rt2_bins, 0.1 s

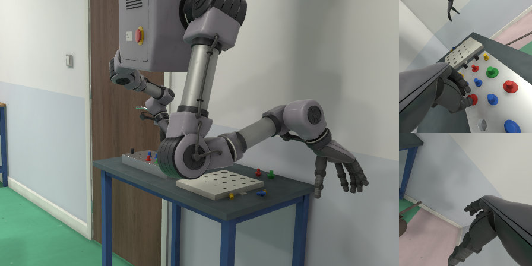R 335 -329 158, 1 -19 -98, 100 8 -1, 96, tips 15 -12 123, 26 105 124, 5 106 125, -16 106 122, -40 102 103. L 275 593 66, 2 -4 -100, -28 96 -4, 11, tips 15 -34 124, 22 -59 125, 5 -61 125, -12 -43 56, -28 -40 51. Base. Camera -479 -1144 500, 45 87 -18, 89 -46 3

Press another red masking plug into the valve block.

0 128 128 128 128 128 128 0 128 128 128 128 128 128 128 128 128 128 128 128 128 128 128 142 116 129 129 128 144 186 128 129 128 128 128 128 128 128 128 128 128 129 128 129 130 128 128 128
